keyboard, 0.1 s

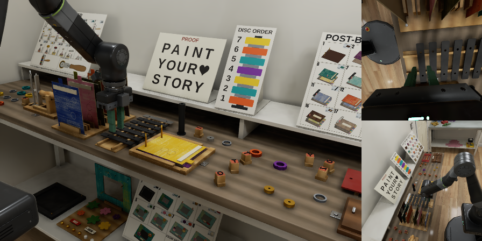R -193 404 953, 0 100 0, 55 0 83, 26. Base. Camera 462, 1 37 93, 100 -2 0

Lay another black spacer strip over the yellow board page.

> f2
